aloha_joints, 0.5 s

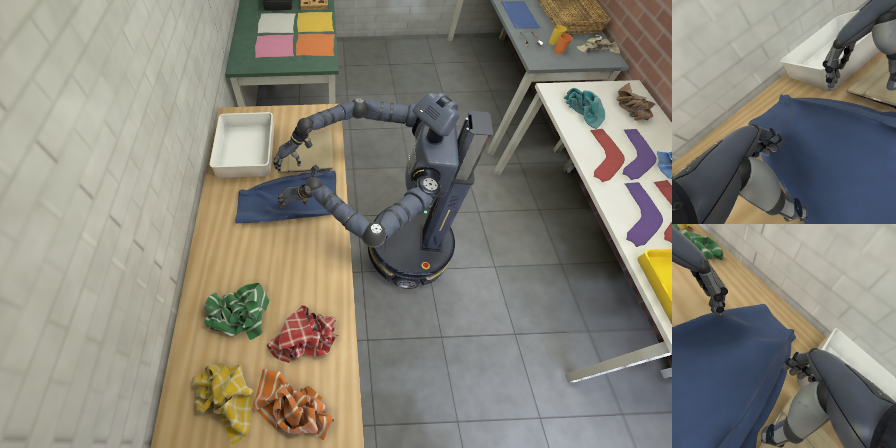R joints 92 5 -79 52 78 -61 22, 701 68 92, -3 13 -99, 88 48 4, 85, tips 15 -3 124, 21 97 125, 4 97 125, -13 98 122, -27 94 107. L joints 101 55 -93 93 79 -60 41, 635 264 91, 2 -14 -99, -100 5 -3, 86, tips 15 4 125, 21 -97 125, 4 -97 125, -13 -97 122, -27 -96 106. Torso joints 508. Base. Camera 313 1185 1423, 8 -52 -85, -99 -13 -1
[1.757, 0.964, -1.618, 1.619, 1.374, -1.048, 0.717, 0.89, 0.015, 0.004, 0.125, 0.021, -0.097, 0.125, 0.004, -0.097, 0.125, -0.013, -0.097, 0.122, -0.027, -0.096, 0.106, 1.610, 0.080, -1.372, 0.904, 1.366, -1.065, 0.376, 0.88, 0.015, -0.003, 0.124, 0.021, 0.097, 0.125, 0.004, 0.097, 0.125, -0.013, 0.098, 0.122, -0.027, 0.094, 0.107, 0.508, 0.000, 0.000, 0.000]

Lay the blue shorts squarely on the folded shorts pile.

[1.758, 0.996, -1.617, 1.632, 1.372, -1.057, 0.713, 0.89, 0.015, 0.004, 0.125, 0.021, -0.097, 0.125, 0.004, -0.096, 0.125, -0.013, -0.097, 0.122, -0.028, -0.097, 0.106, 1.621, 0.040, -1.396, 0.856, 1.401, -1.043, 0.347, 0.88, 0.015, -0.003, 0.124, 0.021, 0.097, 0.125, 0.004, 0.096, 0.125, -0.013, 0.098, 0.122, -0.028, 0.097, 0.106, 0.508, -0.001, 0.000, -0.009]
